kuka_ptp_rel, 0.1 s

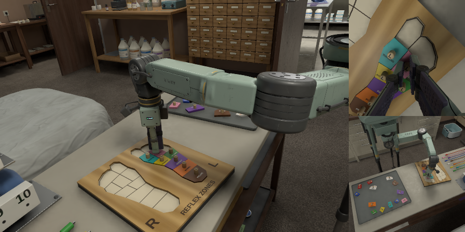R joints -75 101 90 98 79 88 -48, 695 231 46, 0 0 -100, 44 -90 0, 10. Torso joints 570. Base. Camera 313 778 503, 43 -77 -47, -89 -46 -7

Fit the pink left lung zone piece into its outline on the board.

PTP_REL {A1 -0.02, A2 -0.03, A3 0.02, A4 0.01, A5 0.05, A6 -0.05, A7 0.01}
GRIP(19.7)
